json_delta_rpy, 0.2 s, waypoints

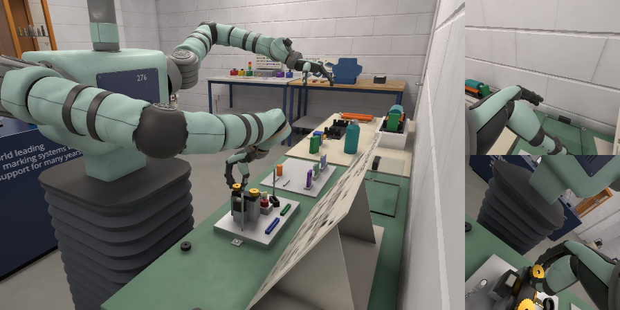R 319 116 108, 0 -1 -100, -98 18 -1, 18, tips 12 24 104, 20 55 106, 5 55 105. L 408 513 340, 49 -59 -64, -77 -64 0, 81, tips 13 9 104, 18 -86 105, 4 -88 105. Base. Camera 682 -500 469, -49 80 -36, 86 52 -2

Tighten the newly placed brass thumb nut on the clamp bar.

{"right": {"position": {"x": 1.3, "y": -1.7, "z": -0.1}, "rotation": {"roll": 0.1, "pitch": 0.1, "yaw": -25.0}, "grip": 0.05, "thumb": {"thumb_x": 1.3, "thumb_y": 7.9, "thumb_z": -2.0}, "index": {"index_x": -1.7, "index_y": -9.0, "index_z": -2.4}, "middle": {"middle_x": -0.2, "middle_y": -5.3, "middle_z": -2.0}}, "left": {"position": {"x": 0.2, "y": 0.1, "z": 0.0}, "rotation": {"roll": 0.1, "pitch": 0.0, "yaw": 0.0}, "thumb": {"thumb_x": -0.1, "thumb_y": 0.0, "thumb_z": 0.0}, "index": {"index_x": 0.0, "index_y": -1.7, "index_z": 0.0}, "middle": {"middle_x": 0.1, "middle_y": 0.4, "middle_z": -0.1}}, "base": {"forward": 0.3, "left": -0.1, "turn_left": 0.0}}
